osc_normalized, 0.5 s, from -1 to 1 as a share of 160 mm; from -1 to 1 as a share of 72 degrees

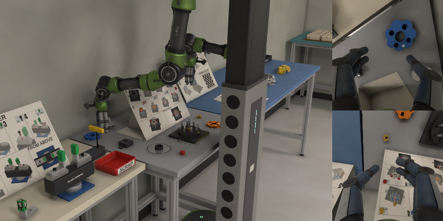R 293 -218 211, 0 0 -100, -27 96 0, 36, tips 0 -27 146, 12 26 146, -12 26 146. L 503 285 63, 1 6 -100, 83 -56 -2, 84, tips 0 51 146, 12 -50 147, -12 -50 146. Base. Camera -832 1705 856, 52 -78 -35, -83 -56 0

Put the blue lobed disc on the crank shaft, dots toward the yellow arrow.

[0.003, 0.000, -0.001, 0.000, 0.000, 0.000, 0.41, 0.000, 0.000, 0.000, 0.000, 0.000, 0.000, 0.000, 0.000, 0.000, 0.063, 0.029, -0.122, 0.023, -0.002, -0.009, -0.34, 0.000, 0.000, 0.000, 0.000, 0.000, 0.000, 0.000, 0.000, 0.000, 0.000, 0.000, 0.000]
